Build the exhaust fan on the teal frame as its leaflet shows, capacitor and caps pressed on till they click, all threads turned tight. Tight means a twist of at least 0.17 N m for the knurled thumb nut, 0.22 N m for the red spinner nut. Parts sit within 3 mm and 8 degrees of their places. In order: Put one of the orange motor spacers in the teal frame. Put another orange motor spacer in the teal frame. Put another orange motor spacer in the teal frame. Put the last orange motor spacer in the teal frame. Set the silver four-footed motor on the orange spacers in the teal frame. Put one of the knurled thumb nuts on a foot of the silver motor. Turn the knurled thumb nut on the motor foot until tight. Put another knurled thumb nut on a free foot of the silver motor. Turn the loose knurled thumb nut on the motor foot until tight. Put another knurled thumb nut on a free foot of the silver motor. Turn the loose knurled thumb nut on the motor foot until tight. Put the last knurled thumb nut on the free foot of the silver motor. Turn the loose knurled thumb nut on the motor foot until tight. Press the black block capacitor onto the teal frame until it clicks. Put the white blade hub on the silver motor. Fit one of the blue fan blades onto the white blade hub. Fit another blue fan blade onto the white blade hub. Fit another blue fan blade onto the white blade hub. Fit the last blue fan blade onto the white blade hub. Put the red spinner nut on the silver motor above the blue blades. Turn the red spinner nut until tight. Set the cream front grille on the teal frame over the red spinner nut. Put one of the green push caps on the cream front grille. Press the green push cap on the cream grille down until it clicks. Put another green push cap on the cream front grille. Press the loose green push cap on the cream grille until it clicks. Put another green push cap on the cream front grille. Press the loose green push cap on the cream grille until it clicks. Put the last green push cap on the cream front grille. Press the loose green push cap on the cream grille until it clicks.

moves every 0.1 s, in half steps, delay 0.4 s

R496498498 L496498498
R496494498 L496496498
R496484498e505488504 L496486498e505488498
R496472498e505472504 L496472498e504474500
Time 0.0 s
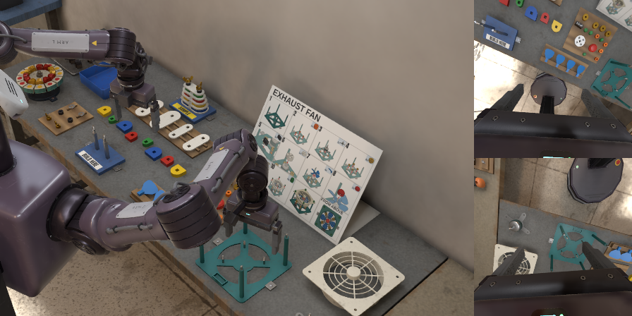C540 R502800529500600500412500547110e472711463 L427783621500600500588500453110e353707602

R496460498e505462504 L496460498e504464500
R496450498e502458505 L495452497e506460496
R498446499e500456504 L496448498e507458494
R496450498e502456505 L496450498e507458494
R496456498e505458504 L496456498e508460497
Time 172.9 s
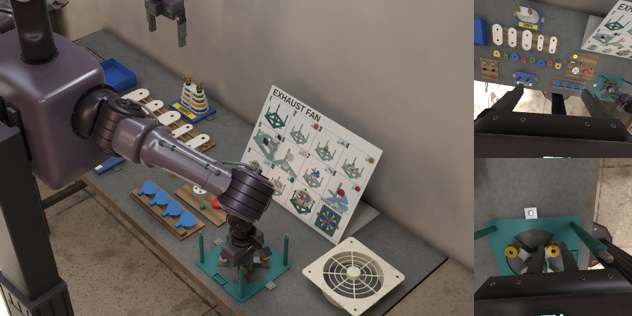C540 R497854551500600500425500434023e497731497 L446747672500600500573500431110e371668664

R498498500500608500500
R498498500500608500500
R498498500500602500508
R498498500500568500500
R498498500500528500500
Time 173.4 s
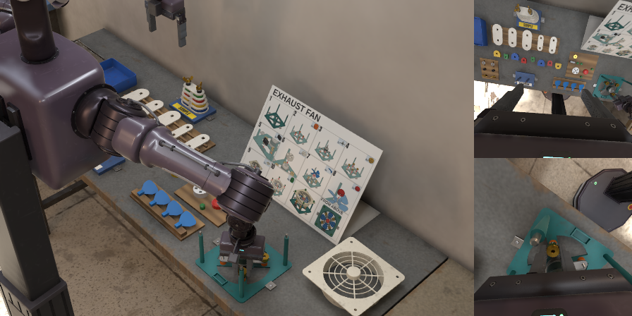C540 R497854550500600500404500528023e497731497 L446747672500600500573500431110e371668664

R498498500500508500500
hold
hold
hold
hold
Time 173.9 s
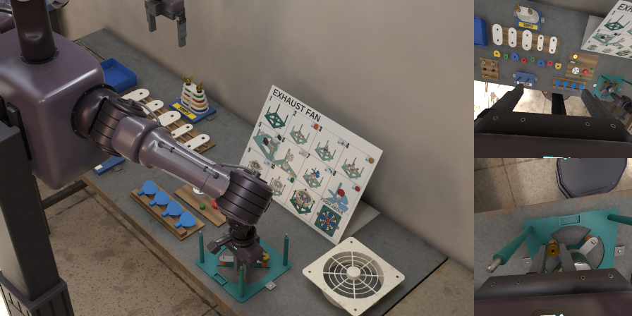C540 R497854550500600500438500579030e496732496 L446747672500600500573500431110e371668664

R496498501500454500500
R496498501500408500500
R498498500500392500500
R498498500500392500500e507496509
R498498500500392498500
R498498502500392498500
R496500497500392500500
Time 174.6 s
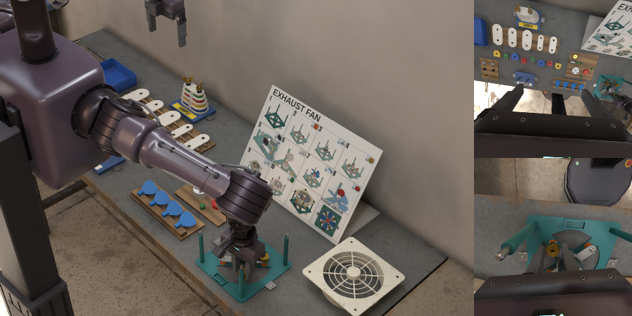C540 R497854551500600500416500554031e496732496 L446747672500600500573500431110e371668664

R498498500500398500490
R498498500500432500500
R496498499500478500500
R496498499500538500500
R498498500500586500500
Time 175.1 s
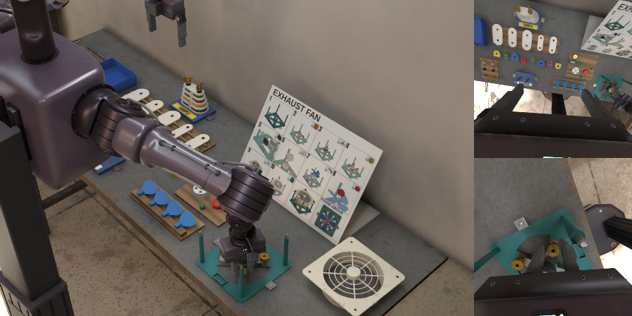C540 R497854551500600500411500455031e497731497 L446747672500600500573500431110e371668664

R498498500500606500500e503498505
R498498500500608500497
R498498500500608500500
R498498500500610500500
R498498500500610500500
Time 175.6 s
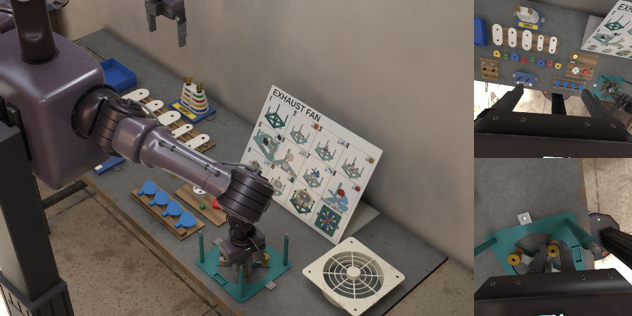C540 R497854551500600500410500457023e497731497 L446747672500600500573500431110e371668664

R498498500500602500508
R498498500500566500500
R498498500500520500500
R498498500500462500500
R496498499500414500500
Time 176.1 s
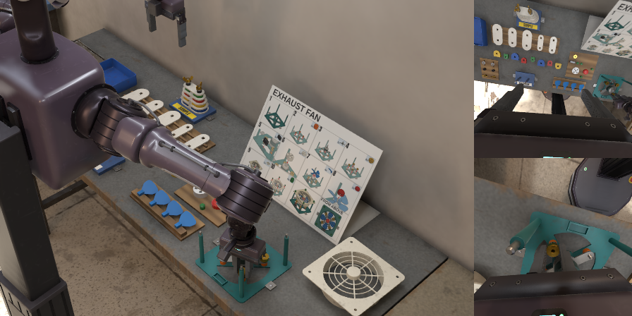C540 R497854551500600500417500556023e496731496 L446747672500600500573500431110e371668664

R496498499500394500500
R496498499500392500500e507496509
R498498500500392500500
R498498502500390500500
R496498499500392498500
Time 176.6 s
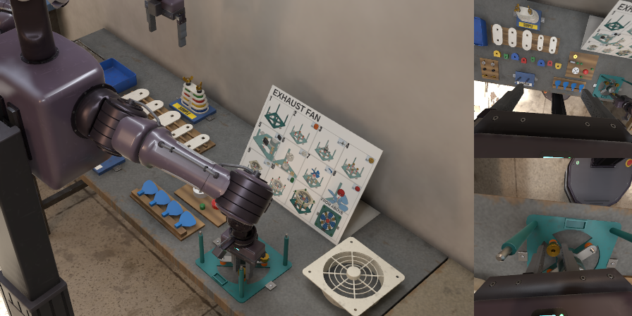C540 R497854551500600500415500553031e496731496 L446747672500600500573500431110e371668664

R498498500500400498490
R498498500500434500500
R498498500500478500500
R496498499500538500500
R496498499500586500500
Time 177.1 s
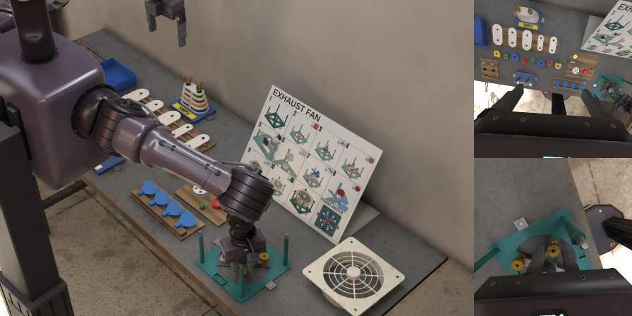C540 R497854551500600500411500455031e497731497 L446747672500600500573500431110e371668664

R498498502500604500500e503502507
R498498502500608500500
R498498502500610500497
R498498502500608500500
R498498502500608500500
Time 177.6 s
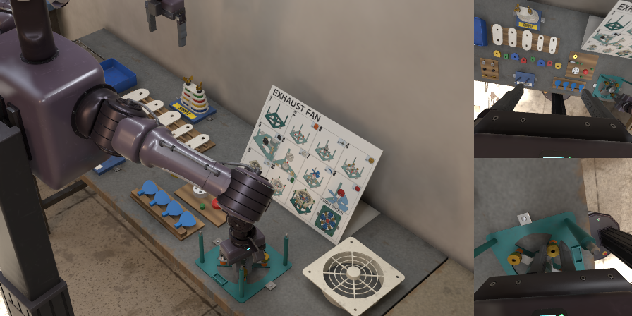C540 R497854550500600500410500457023e497731497 L446747672500600500573500431110e371668664

R498498500500602500508
R498498500500566500500
R498498500500522500500
R498498500500464500500
R498498500500414500500
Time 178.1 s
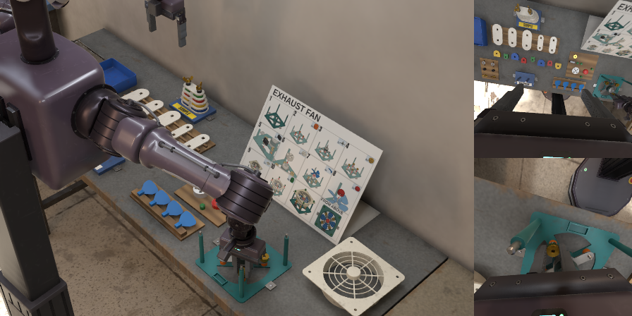C540 R497854550500600500417500556023e496731496 L446747672500600500573500431110e371668664

R498498500500394500500e507496509
R496498499500390500500
R496498501500392500500
R496500499500392500500
R498498500500390498500
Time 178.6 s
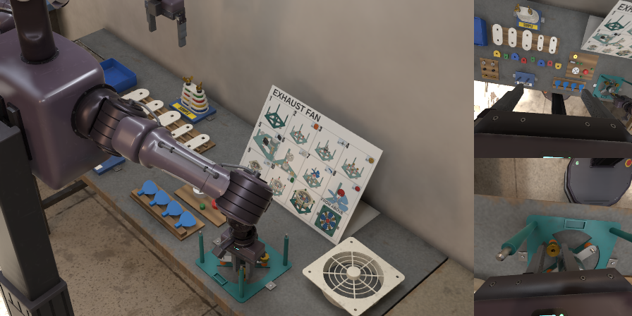C540 R497854551500600500416500554031e496732496 L446747672500600500573500431110e371668664

R498498500500398498490
R496498499500434500500
R498498500500480500500
R498498500500538500500
R498498500500586500500e503498505
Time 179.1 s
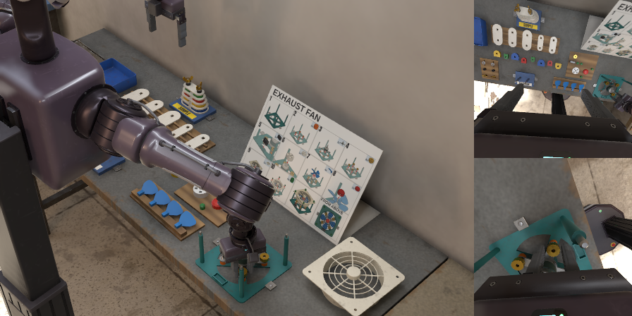C540 R497854551500600500411500454031e497731497 L446747672500600500573500431110e371668664

R498498500500604500497
R498498500500608500500
R498498500500610500500
R498498500500610500500
R498498500500608500500
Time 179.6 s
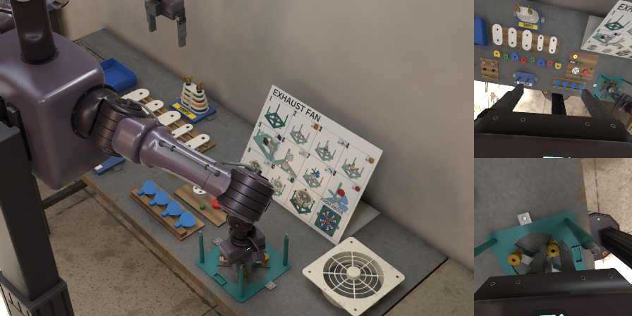C540 R497854551500600500410500457023e497731497 L446747672500600500573500431110e371668664

R498498500500602500508
R498498500500568500500
R498498500500522500500
R498498500500462500500
R496498499500414500500e506498511
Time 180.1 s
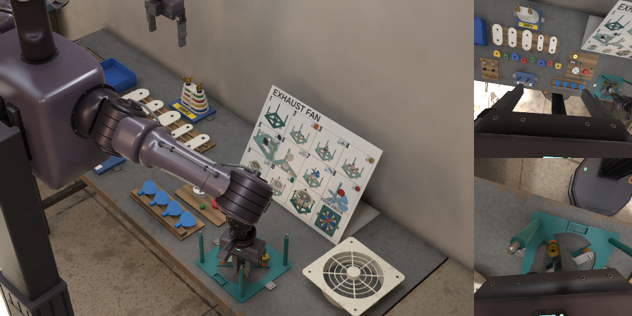C540 R497854551500600500417500555023e496731496 L446747672500600500573500431110e371668664

R496498501500394500500
R498498502500390500500
R496500499500390500500
R496498499500392498500
R496498499500392498500
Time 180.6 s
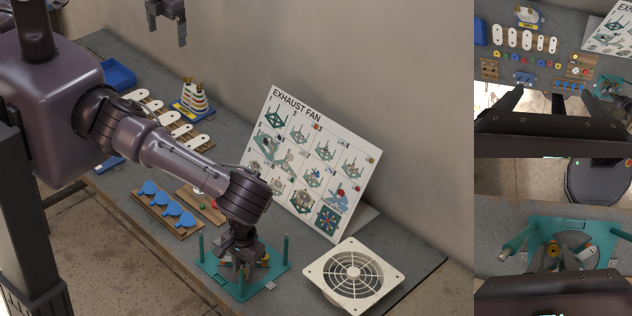C540 R497854550500600500416500554031e496731496 L446747672500600500573500431110e371668664

R498498500500398500490
R498498500500434500500
R498498500500478500500
R498498500500538500500e505496507
R498498500500586498500
